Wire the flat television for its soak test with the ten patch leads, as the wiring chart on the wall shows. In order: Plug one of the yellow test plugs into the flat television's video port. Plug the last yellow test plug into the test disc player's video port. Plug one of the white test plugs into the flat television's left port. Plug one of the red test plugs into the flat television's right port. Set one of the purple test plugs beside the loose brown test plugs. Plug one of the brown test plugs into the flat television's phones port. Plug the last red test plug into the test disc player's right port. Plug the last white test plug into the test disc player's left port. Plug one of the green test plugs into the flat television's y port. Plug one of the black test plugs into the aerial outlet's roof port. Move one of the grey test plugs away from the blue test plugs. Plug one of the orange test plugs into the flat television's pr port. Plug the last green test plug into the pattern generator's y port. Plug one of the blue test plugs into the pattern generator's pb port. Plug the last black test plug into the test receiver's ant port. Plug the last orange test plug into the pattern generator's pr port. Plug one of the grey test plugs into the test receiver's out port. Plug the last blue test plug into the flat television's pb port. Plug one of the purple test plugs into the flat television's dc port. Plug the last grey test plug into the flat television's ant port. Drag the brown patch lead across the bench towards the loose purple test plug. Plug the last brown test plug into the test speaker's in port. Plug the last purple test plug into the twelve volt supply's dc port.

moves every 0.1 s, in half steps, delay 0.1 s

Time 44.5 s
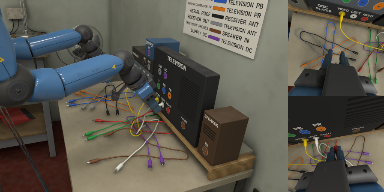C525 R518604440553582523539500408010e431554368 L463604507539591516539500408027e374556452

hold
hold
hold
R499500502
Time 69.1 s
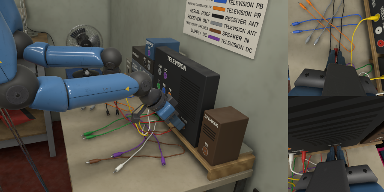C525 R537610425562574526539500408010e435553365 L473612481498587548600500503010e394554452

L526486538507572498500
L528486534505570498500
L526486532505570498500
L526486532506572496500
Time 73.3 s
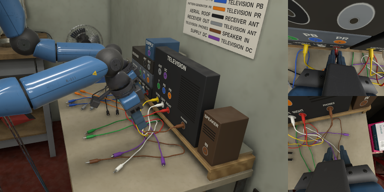C525 R503602411539591517539500408026e417556353 L504614498556581517530500405011e398553460

hold
hold
L525496507
L532496510
L535494514
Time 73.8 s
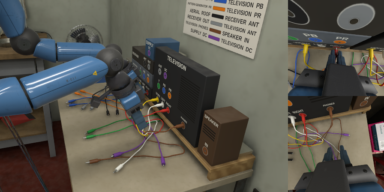C525 R503602411539590517539500408026e418556353 L504614498555582517530500405011e398552460

L537490514504502491500
L537492514
L535492514504500491500
L522494509503500493500
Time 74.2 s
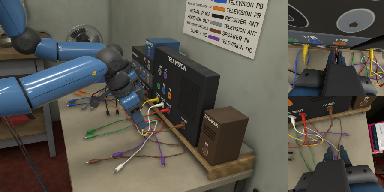C525 R503602411539590517539500408026e417556353 L505614498555582517530500405011e399552461

L514496503
L512496502
hold
L512496502501502496500
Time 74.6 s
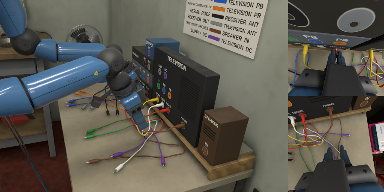C525 R504602411539591517539500408026e418556353 L505614498556581518530500405011e398553460

hold
hold
L512496502500500500500
L510496502499498504500
L508496501498498506500
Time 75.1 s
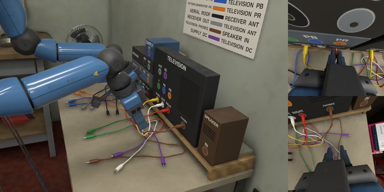C525 R504602411539591517539500408026e418556353 L505614498555582518531500405011e399552461

L506496500498498506500
L506498500498496506500
L504498500497496507500
L503498499497496507500
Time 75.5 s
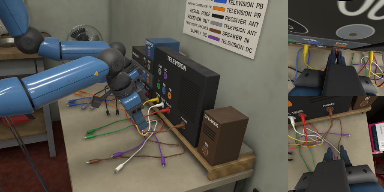C525 R504602411539591517539500408026e418556353 L505614498549585517533500406011e401552461

L501498498497496507500
L500498500497496507500
L498500499497498507500
L498500499498498506500
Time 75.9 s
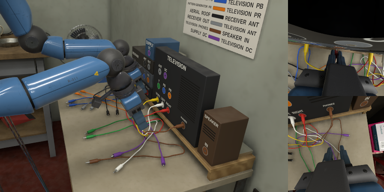C525 R504602411539591517539500408026e418556353 L505613498543588517536500407010e404550462

L500500500
L507500503
L515500506
L522498509501500498500
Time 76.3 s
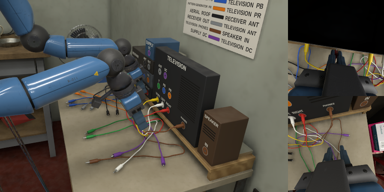C525 R504602411539591517539500408026e418556353 L505613498541590517537500407010e406550463

L526498510
L526498510
hold
L509498504
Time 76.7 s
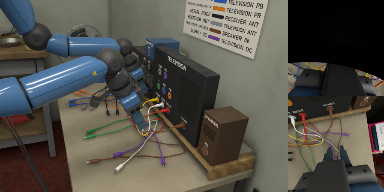C525 R503602411539590517539500408026e417556353 L506613498540590516537500407010e409548463

L504500501
L502500501
hold
hold
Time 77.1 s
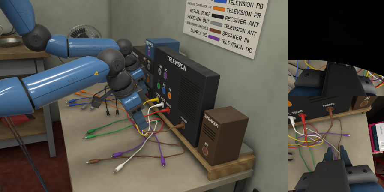C525 R504602411539591517539500408026e418556353 L506613498541590517537500407010e407549463

R476500489 L504500501500500500512
R450500479
R428502470
R413500464
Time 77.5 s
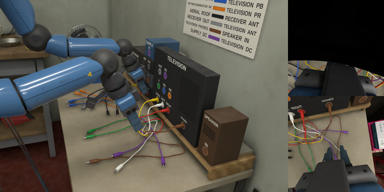C525 R499602409539591517539500408026e413556350 L506613498541590517537500407010e407549463

R408500460
R407502462
R406502462
R406500461 L499496502
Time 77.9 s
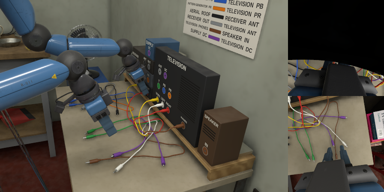C525 R479602400539591517539500408026e398553335 L506613498541590517537500407022e407549463

R408502460 L486482497
R411502464 L469468486500502500506
R426500469 L450462468500506500500
R447500477 L442466450499514502500
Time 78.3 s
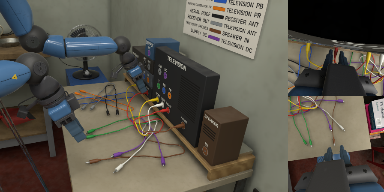C525 R458602392539591517539500408026e392544314 L503610497541590516537500407022e403551462

R473500487 L459484424498536506500
L484504402497554507500
L496516393499562508500
L497518392501564509500
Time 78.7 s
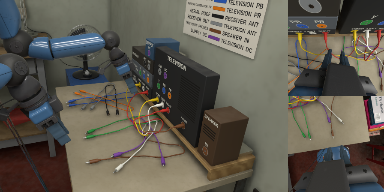C525 R451602388539590517539500408026e396541306 L494606481541591505513500401028e393554457

L495514391501564509500
L494512393501564509500
L492512392501564509500
L492514394503564508500
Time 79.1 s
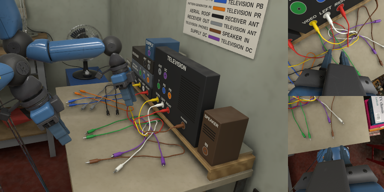C525 R451602389539591517539500408026e395541306 L493609457533594488465501406028e394554454

L493514396504564506500
L493514396504564506500
L493514396506564507500
L492514398507564505500
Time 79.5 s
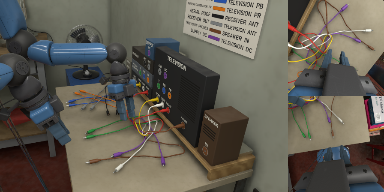C525 R451602388539591517539500408026e395541306 L491612434519596479425501434028e400552450

L492512398507564505500
L491512400507562503500
L493512401507562503500
L493512407506560500500
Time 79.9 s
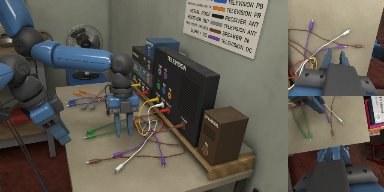C525 R451602388539591517539500408026e395541306 L490616411505598479403500478028e410549443

L495508425504548500500
L495506447504534500500
L498502471503518499500
hold
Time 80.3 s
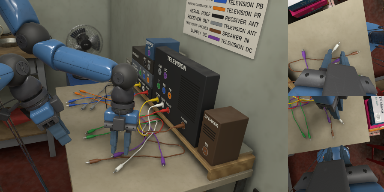C525 R451602388539591517539500408026e395541306 L488618394497598483401500515028e418543434

hold
hold
hold
hold
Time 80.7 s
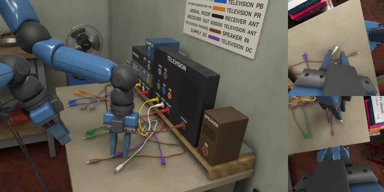C525 R451602389539591517539500408026e395541306 L488618393497599483402500517028e418543433

hold
L500500500
R497498501
R496498500
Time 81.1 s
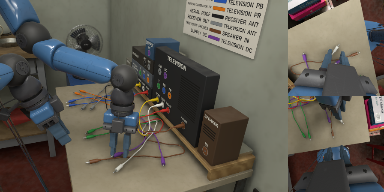C525 R451602388539591517539500408026e395541306 L488618393497599483401500517028e418543433

hold
hold
L500512500489502502500
L503528499477506504500
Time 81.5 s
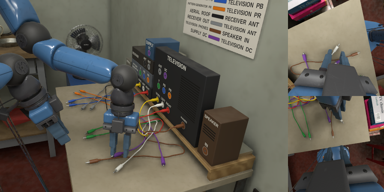C525 R451602388539591517539500408026e396541306 L488618393497599483401500517028e418543433

L502542501469508507500
L502546501465510508500
L502542501474506505500
L503530499487502501500
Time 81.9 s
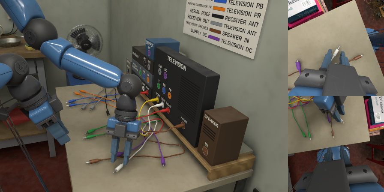C525 R451602388539591517539500408026e396541306 L489627393491592463403499523028e424540436

L500516500
L500504500498500499472
R498498499 L500500500500500500500
hold
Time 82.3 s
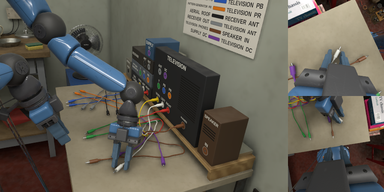C525 R451602388539591517539500408026e396541306 L489631393490590457403500524028e430536436

hold
hold
hold
hold
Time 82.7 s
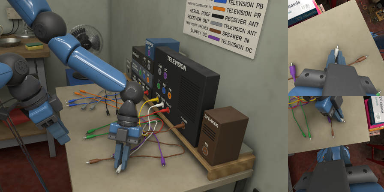C525 R451602388539591517539500408026e396540305 L489631393489590457403500524011e430535436

hold
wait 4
R499500502500498500500
R500502511500484500500
R503506520500468500500 L500496500
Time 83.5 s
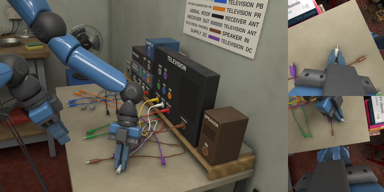C525 R451602388539591517540500408026e396540305 L489631393489590457403500524011e430535436

R503508527499456502500 L499480502509498499500
R503508531499448502500 L499462502519498496500
R502508533500442500500 L497454520521488495500
R501508537498436499500 L495450552520470497500
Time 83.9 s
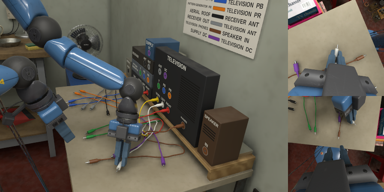C525 R451604394531591528566500425026e389542311 L489627393491593463403500523011e424540436

R500510539497432501500 L492460581513454499500
R502510539497432501500 L492476598504446500500
R503512537497432501500 L494486605497442501500
R503512536498432499500 L494488605496440500500
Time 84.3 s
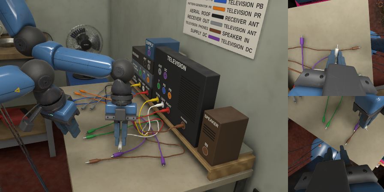C525 R451606402514592538594500466026e388546323 L488618409503596472400500492011e409549443

R502510533498432499500 L494488605496440499500
R500510532498430499500 L493488607496440499500
R501510530498430499500 L493486607498440499500
R503510531498432499500 L493488607499442497500
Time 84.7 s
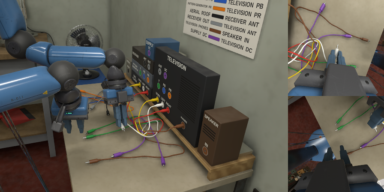C525 R452609410493592538598500518026e396552334 L486615432516595472414500449011e397553451

R503510531498434499500 L493488607499442497500
R503512531498432499500 L492488609499440497500
R504512529498432499500 L492486609499440497500
R504510529498432499500 L491486608500442496500
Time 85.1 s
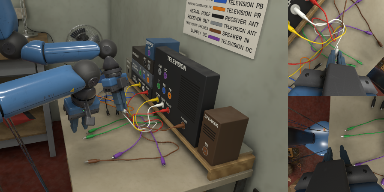C525 R453611417476593529576500565026e409556345 L485612456529594481445499416011e389555454

R504510527498432499500 L491488608500442496500
R506510528499432497500 L491488608501442496500
R508510529499434497500 L490486610501440496500
R508510529501434498500 L490486610501440496500
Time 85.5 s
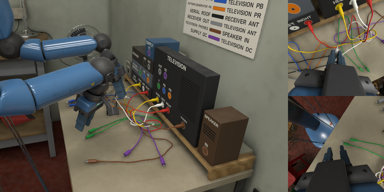C525 R454614423466593512533500594026e420556357 L483609480537593495487499401011e386555456

R509510527501432498500 L497488608501444496500
R509510527501432498500 L507494604503450499500
R508508524501442498500 L521500583503462499500
R507506520501454498500 L535506554503480499500
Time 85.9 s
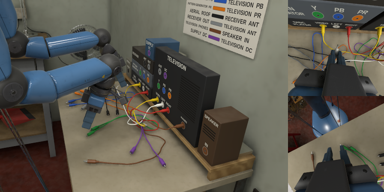C525 R456616429465594494482500598026e429554369 L482607504538592511530500405011e389555460

R506504513501472498500 L532506527
R502502505500488500500 L514502508500498500500
hold
L499498497
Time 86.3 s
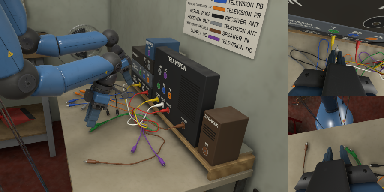C525 R457617432468594486459500591026e431552375 L488609512537592516539500408011e396553464

hold
hold
hold
L512510492501500498500
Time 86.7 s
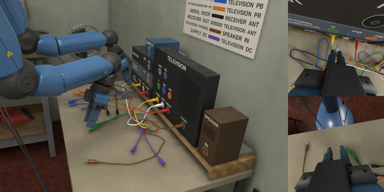C525 R457617432468594486459500591026e431552375 L488608512537591516539500408011e396553464

L522518481503498497500
L528522477504498495500
L529520479502498494500
L525514490
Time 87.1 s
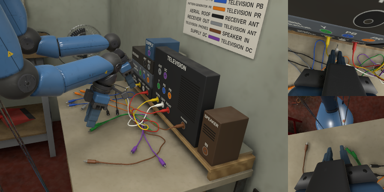C525 R457617432468594486460500591026e431552375 L492612508539590517540500408011e398552463

L523506500
L521502506
L519500507
L521496508501500498500
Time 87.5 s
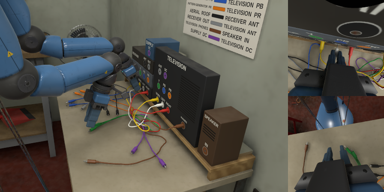C525 R457617432468594486460500591026e431552375 L497614508540590518540500409011e402551464

L522496509
L525494512501500496500
L531494514
R504502501500500500500 L529494513
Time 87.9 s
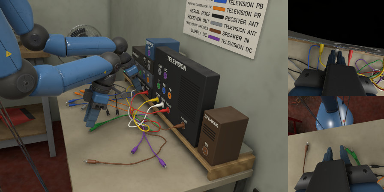C525 R456617432469594486459500591026e431552375 L499614508539591517540500409011e405550466

hold
L512496507502500494500
L506498502
R502500501 L504498501
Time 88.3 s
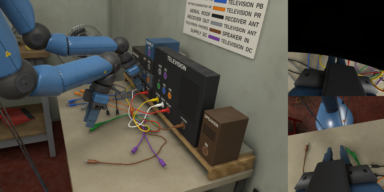C525 R456617432469594486460500591026e431552374 L500614509539591517540500408011e406549466

hold
L506498502501500498500
hold
hold
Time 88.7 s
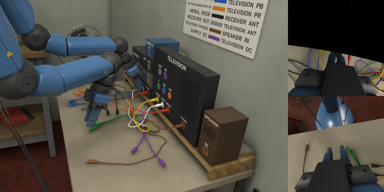C525 R457617432469594486460500591026e431552374 L500614509540590518540500408011e405550466

hold
L504498501501500498511
hold
hold
hold
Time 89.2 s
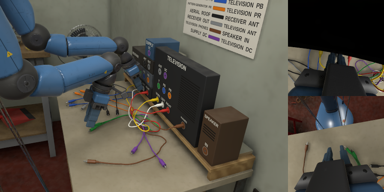C525 R457617432469594486460500591026e431552374 L501614509540590518540500408019e405550466

L491490496
L476474491
L461464479502500494500
L447462465506500485500
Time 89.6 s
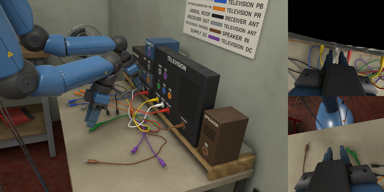C525 R457617432468594486460500591026e431552374 L499611508540590518540500408022e403551465

L460476454513500471500
L493494452520502454500
L525508458523502447500
L545514472521502452500
